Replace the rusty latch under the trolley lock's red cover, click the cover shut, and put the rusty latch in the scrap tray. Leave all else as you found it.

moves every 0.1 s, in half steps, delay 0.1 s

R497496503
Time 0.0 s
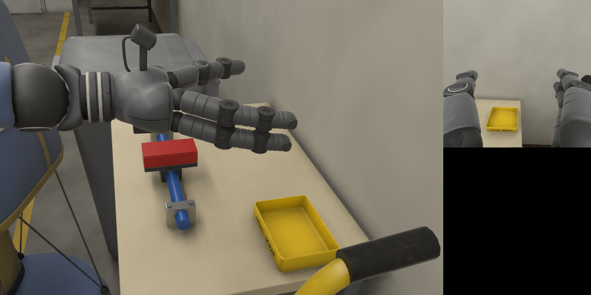C533 R514554373596507527527502404152t500408677i515590678m485590678e406606263

B497500502
B488500506
R497496505 B476501512
B464501519
B454501524
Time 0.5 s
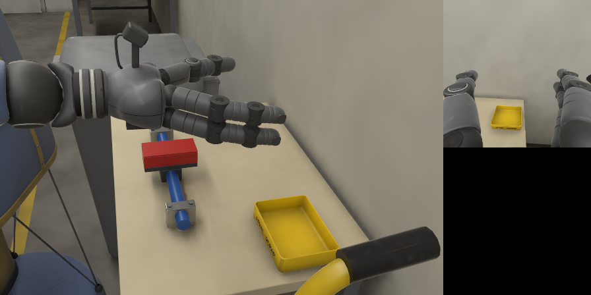C533 R508555380595507531531502405152t500408677i515590678m485590678e403606266

B446500527
B441500530
B437500532
B435501534
B437501533
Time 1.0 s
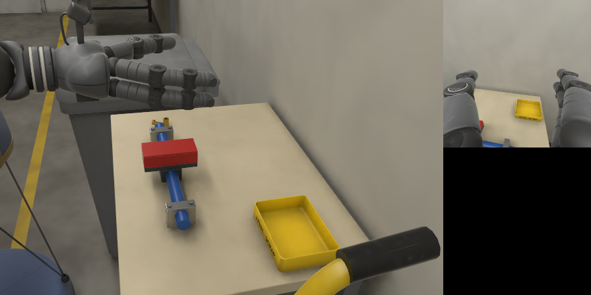C533 R486555399591507540540502409152t500408677i515590678m485590678e395606274

B440500530
B446500527
B454501523
B464501519
B475500513
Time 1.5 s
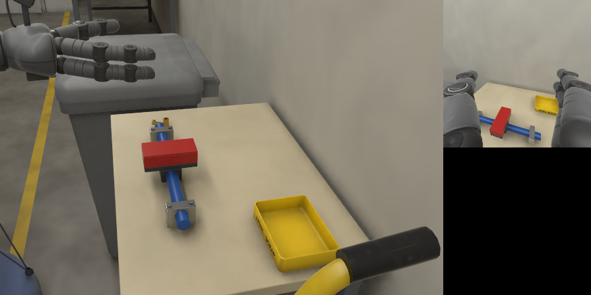C533 R462554416587507550550502413152t500408677i515590678m485590678e384606283

B487500507
hold
hold
hold
hold
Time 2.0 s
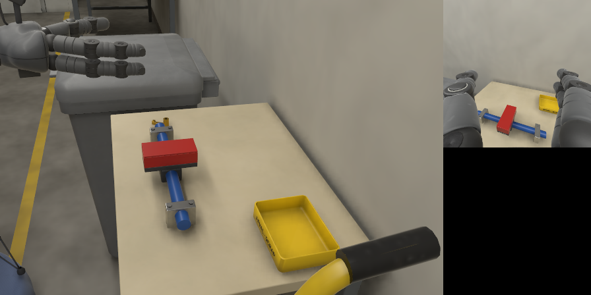C533 R458555419586508551551502414152t500408677i515590678m485590678e382606285

hold
hold
hold
R502510508t500505500i500495500m500495500
R506526514498502504500t500512500i500488500m500488500
